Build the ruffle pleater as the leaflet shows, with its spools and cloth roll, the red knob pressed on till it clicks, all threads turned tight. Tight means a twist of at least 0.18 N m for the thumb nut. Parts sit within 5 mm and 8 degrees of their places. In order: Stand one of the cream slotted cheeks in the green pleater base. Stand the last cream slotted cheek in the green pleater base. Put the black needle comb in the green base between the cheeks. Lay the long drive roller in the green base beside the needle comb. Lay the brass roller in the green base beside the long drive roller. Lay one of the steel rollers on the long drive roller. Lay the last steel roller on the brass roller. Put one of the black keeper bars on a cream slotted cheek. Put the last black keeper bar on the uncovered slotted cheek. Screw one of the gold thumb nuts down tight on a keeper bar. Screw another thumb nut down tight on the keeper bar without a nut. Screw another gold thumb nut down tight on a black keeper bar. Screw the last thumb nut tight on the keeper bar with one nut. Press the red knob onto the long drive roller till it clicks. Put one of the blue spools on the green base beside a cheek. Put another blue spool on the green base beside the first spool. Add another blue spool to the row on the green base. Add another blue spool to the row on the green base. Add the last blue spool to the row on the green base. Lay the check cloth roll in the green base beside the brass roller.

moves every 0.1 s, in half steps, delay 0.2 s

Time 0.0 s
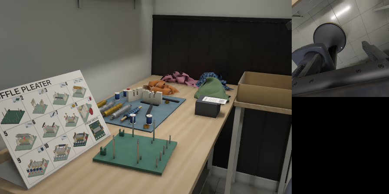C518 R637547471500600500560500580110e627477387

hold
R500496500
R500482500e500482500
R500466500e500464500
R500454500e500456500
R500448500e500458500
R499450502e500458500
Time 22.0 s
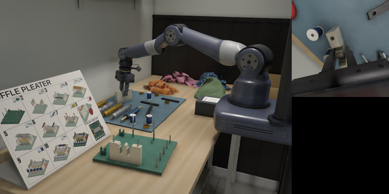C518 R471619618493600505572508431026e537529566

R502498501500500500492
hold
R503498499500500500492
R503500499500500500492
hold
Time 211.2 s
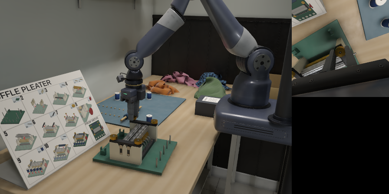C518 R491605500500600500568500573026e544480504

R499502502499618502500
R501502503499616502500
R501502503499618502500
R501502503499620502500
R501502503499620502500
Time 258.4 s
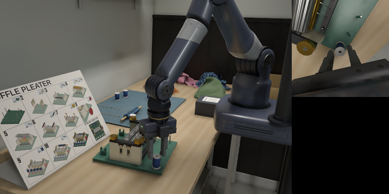C518 R513611445500600500590500544037e554481474

R485436567500516500500
R476458598500530500500
R471484617500536500500
R470506625500534500500
R469516627501532498500
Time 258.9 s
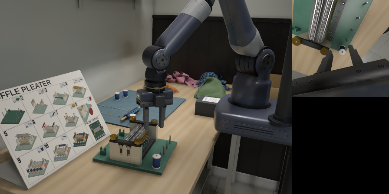C518 R508594463500600499596500529043e559471489

R469518627502532501500
R469518627502532501500
R469518627502532501500
R466518628502534501500
R468518629502534501500
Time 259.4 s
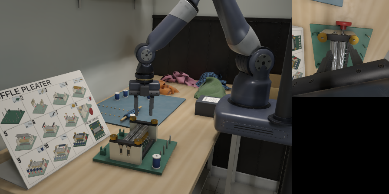C518 R499598497500600499600500498043e551473505

R468520625500534500500
R470524619500534500500
R476532598502526501500
R482540575502516501500
R491542541
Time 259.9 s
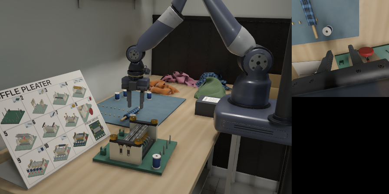C518 R490604530501600499594499467043e543481523

R497538514502502501500
R499524502
hold
hold
hold
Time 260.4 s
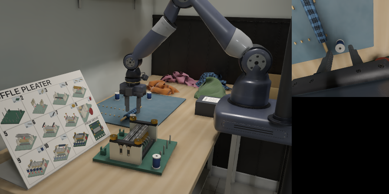C518 R488614538501600500593499462043e539487526

hold
R502510501499500502500
R502522501
R502532501
R502534501
R502530501
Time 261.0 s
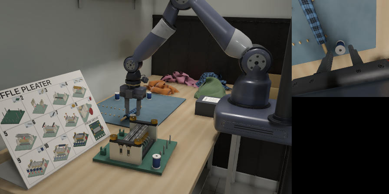C518 R488618538500600499593500462043e537490527

R502520501
R503510499
hold
hold
R504498501500500500494
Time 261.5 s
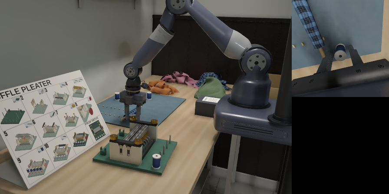C518 R488623538500600500593500462043e534493527

hold
R502498501500500500494
R502498501500500500494
R502498501500500500494
R502498501500500500494
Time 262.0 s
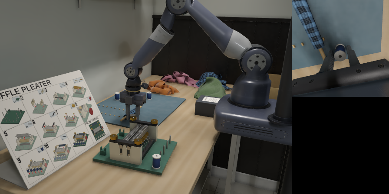C518 R488623538500600500593500462031e534493528

R502500501500500500494
hold
R503500499499500502494
hold
hold
R502500501
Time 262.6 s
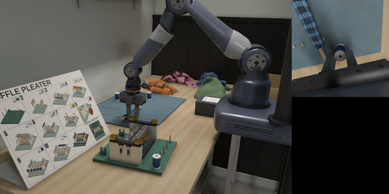C518 R488623538499600499593500462027e535493528

hold
R502496501
R502480501
R503458499
R504432495
R508414486501498498500
R512410468501492498500
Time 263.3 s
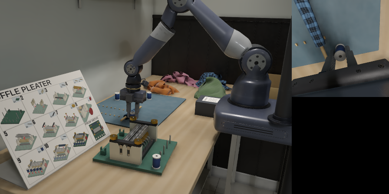C518 R488617538499600499593500462026e539487526

R520418448500486500500
R532444416500474500500
R541468387500464500500
R544488373500462500500
R544498371498462499500
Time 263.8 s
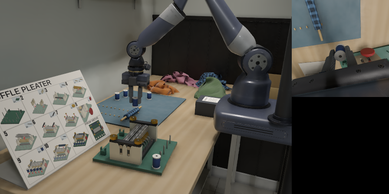C518 R493597523499600500597501477026e551474514

R546500372498462499500
R546500372498462499500
R545502369498462499500
R544502371498462499500
R542508377498460499500
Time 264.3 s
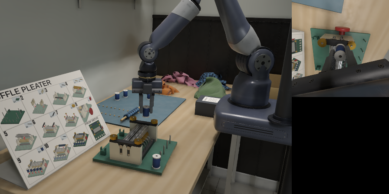C518 R506597487500600500599500513026e557470496

R538518388498460499500
R529536413498474499500
R520552441498488499500
R511554470
R504544489
